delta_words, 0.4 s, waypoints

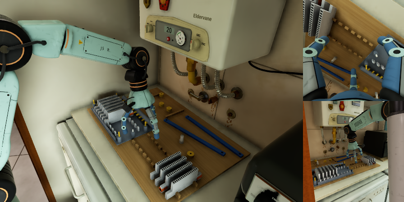R -18 476 580, 14 97 -20, -54 25 81, 129, tips 0 -73 147, 62 36 147, -63 36 147. Base. Camera 580, 1 53 85, 100 -1 0

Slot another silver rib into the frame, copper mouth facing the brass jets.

R right 99 down 2 near 132 tipaway 0 close 1t500500500i500500500m500500500 B500500500
